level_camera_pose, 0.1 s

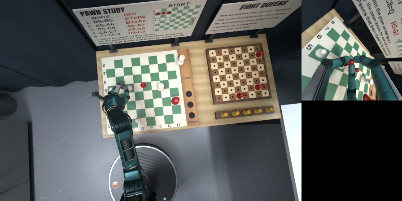R -136 926 181, 18 58 80, 91 -41 9, 12, tips 0 -15 153, 12 7 152, -13 8 152. Base. Camera 1015, 0 99 12, 100 0 0
R466732295518558580591459509012t500500500i500500500m500500500 B500500500

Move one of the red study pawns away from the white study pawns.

R466734307519558580591459508000t500504498i497498498m505497498
